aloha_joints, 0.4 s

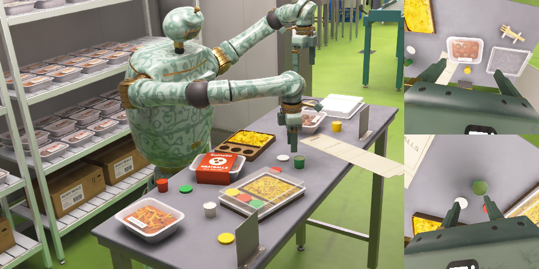R joints 111 3 -96 47 -117 111 -33, 646 -50 74, 0 1 -100, 64 -77 -1, 55. L joints 147 46 -111 91 164 -126 87, 509 278 249, 0 0 -100, 0 100 0, 110. Torso joints 217. Base. Camera 1371 -1279 721, -62 68 -38, 76 65 -9
[2.567, 0.804, -1.938, 1.589, 2.860, -2.202, 1.518, 1.00, 1.940, 0.051, -1.672, 0.813, -2.034, 1.933, -0.569, 0.50, 0.217, 0.000, 0.000, 0.000]

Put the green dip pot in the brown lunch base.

[2.569, 0.805, -1.938, 1.592, 2.861, -2.202, 1.520, 1.00, 1.941, 0.054, -1.671, 0.819, -2.034, 1.932, -0.565, 0.50, 0.217, 0.023, -0.007, -0.001]
